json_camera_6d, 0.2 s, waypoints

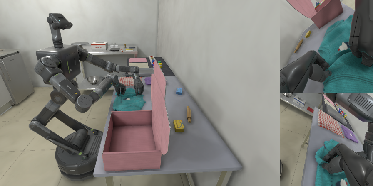R -183 13 1317, 1 89 46, 40 -42 81, 2, tips 15 35 126, 22 52 126, 4 53 126, -14 49 123, -28 49 110. L -24 12 1320, 0 89 46, -36 -43 83, 2, tips 16 -33 125, 21 -51 126, 3 -50 125, -13 -48 122, -28 -49 109. Base. Camera 635, 0 -89 -46
{"right": {"position": [-0.183, 0.013, 1.317], "rotation": [-0.916, -0.180, 0.359, 0.402, -0.424, 0.812], "gripper": 0.002, "thumb": [0.015, 0.035, 0.126], "index": [0.022, 0.052, 0.126], "middle": [0.004, 0.053, 0.126], "ring": [-0.014, 0.049, 0.123], "little": [-0.028, 0.049, 0.110]}, "left": {"position": [-0.024, 0.012, 1.320], "rotation": [-0.934, 0.168, -0.315, -0.357, -0.427, 0.830], "gripper": 0.002, "thumb": [0.016, -0.033, 0.125], "index": [0.021, -0.051, 0.126], "middle": [0.003, -0.050, 0.125], "ring": [-0.013, -0.048, 0.122], "little": [-0.028, -0.049, 0.109]}, "base": [0.000, 0.000, 0.000]}

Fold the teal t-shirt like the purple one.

{"right": {"position": [-0.185, 0.013, 1.318], "rotation": [-0.916, -0.186, 0.356, 0.402, -0.420, 0.813], "gripper": 0.000, "thumb": [0.021, 0.081, 0.100], "index": [0.018, 0.026, 0.113], "middle": [0.005, 0.039, 0.118], "ring": [-0.012, 0.042, 0.119], "little": [-0.028, 0.049, 0.110]}, "left": {"position": [-0.022, 0.011, 1.321], "rotation": [-0.934, 0.169, -0.316, -0.359, -0.429, 0.829], "gripper": 0.000, "thumb": [0.021, -0.075, 0.102], "index": [0.018, -0.025, 0.113], "middle": [0.005, -0.039, 0.119], "ring": [-0.013, -0.047, 0.122], "little": [-0.028, -0.049, 0.109]}, "base": [0.000, 0.000, 0.000]}
